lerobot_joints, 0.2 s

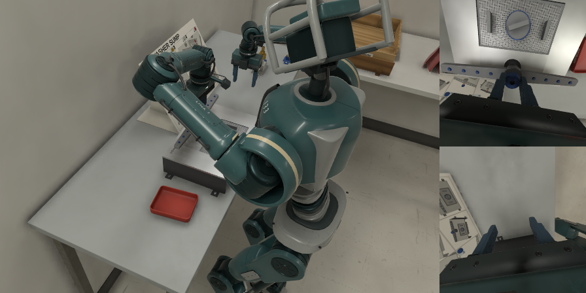R joints 81 75 -80 113 -91 93 -62, 398 -357 131, 0 0 -100, -98 -17 0, 68. L joints 116 2 -113 92 -63 70 84, 403 -54 164, 1 0 -100, -7 100 0, 29. Torso joints 412. Base. Camera -138 725 913, 36 -62 -69, -84 -55 6
{"right_j1.pos": 81.5, "right_j2.pos": 75.1, "right_j3.pos": -79.8, "right_j4.pos": 112.8, "right_j5.pos": -91.1, "right_j6.pos": 92.7, "right_j7.pos": -62.4, "right_grip.pos": 62, "left_j1.pos": 116.1, "left_j2.pos": 2.2, "left_j3.pos": -112.6, "left_j4.pos": 91.9, "left_j5.pos": -63.2, "left_j6.pos": 70.0, "left_j7.pos": 83.6, "left_grip.pos": 26, "t1.pos": 411.9, "forward.pos": 0.0, "left.pos": 0.0, "turn_left.pos": 0.0}

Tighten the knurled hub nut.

{"right_j1.pos": 81.6, "right_j2.pos": 75.1, "right_j3.pos": -79.8, "right_j4.pos": 112.8, "right_j5.pos": -91.0, "right_j6.pos": 92.8, "right_j7.pos": -62.4, "right_grip.pos": 62, "left_j1.pos": 114.3, "left_j2.pos": 3.2, "left_j3.pos": -110.4, "left_j4.pos": 92.1, "left_j5.pos": -65.6, "left_j6.pos": 71.9, "left_j7.pos": 61.6, "left_grip.pos": 1, "t1.pos": 411.1, "forward.pos": 0.0, "left.pos": 0.0, "turn_left.pos": 0.0}
